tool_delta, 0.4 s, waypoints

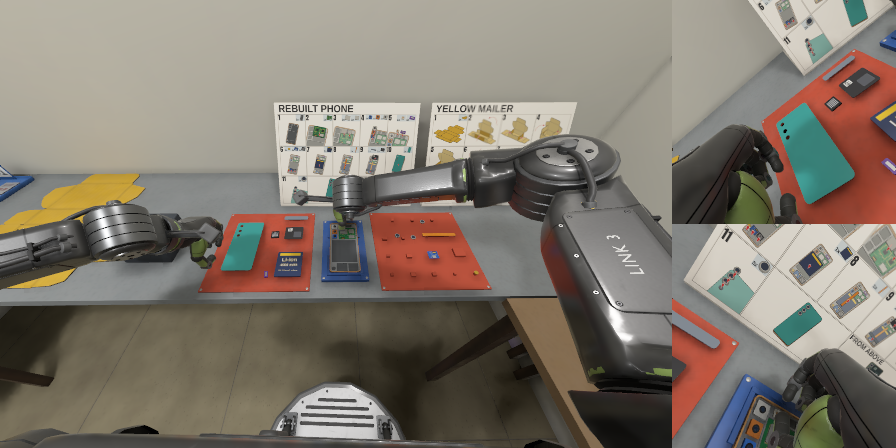R 16 467 447, 0 100 2, 4 -2 100, 4, tips 17 33 106, 18 61 108, 7 43 73, -10 41 65, -22 40 59. L -278 425 308, 0 100 0, 2 0 -100, 13, tips 17 -27 107, 17 -67 108, 6 -43 74, -10 -40 66, -21 -39 60. Base. Camera 487, 0 73 69, 100 0 0

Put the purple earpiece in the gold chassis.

R493498496500500500501t500500500i499501500m500501501r500499501l501499501 L506501502500500500499t500498500i500502500m500500500r500500500l500500500 B500500500
